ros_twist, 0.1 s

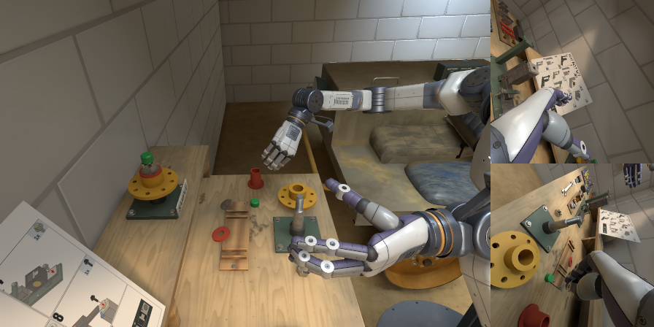R 597 -253 132, 53 -7 -85, 13 99 0, 0, tips 14 42 124, 21 52 126, 4 51 125, -12 51 122, -28 53 109. L 566 208 370, 86 -49 15, -51 -84 15, 96, tips 15 12 123, 21 -106 124, 4 -106 125, -13 -107 122, -28 -104 102. Base. Camera 647 511 658, 4 -83 -56, -100 -2 -4

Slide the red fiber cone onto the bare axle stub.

right_twist: {linear: {x: 0.067, y: -0.140, z: -0.060}, angular: {x: 0.00, y: 0.00, z: 0.00}}
right_gripper: {position: 0.030}
right_thumb: {thumb_x: 0.000, thumb_y: -0.150, thumb_z: -0.001}
right_index: {index_x: 0.000, index_y: 0.101, index_z: -0.010}
right_middle: {middle_x: 0.000, middle_y: 0.131, middle_z: 0.000}
right_ring: {ring_x: 0.010, ring_y: 0.091, ring_z: 0.000}
right_little: {little_x: 0.000, little_y: 0.111, little_z: 0.000}
left_twist: {linear: {x: 0.000, y: 0.000, z: 0.000}, angular: {x: 0.00, y: 0.00, z: 0.00}}
left_gripper: {position: 0.096}
left_thumb: {thumb_x: 0.000, thumb_y: 0.000, thumb_z: 0.000}
left_index: {index_x: 0.000, index_y: 0.000, index_z: 0.000}
left_middle: {middle_x: 0.000, middle_y: 0.000, middle_z: 0.000}
left_ring: {ring_x: 0.000, ring_y: 0.000, ring_z: 0.000}
left_little: {little_x: 0.000, little_y: 0.000, little_z: 0.000}
cmd_vel: {linear: {x: 0.000, y: 0.000}, angular: {z: 0.00}}
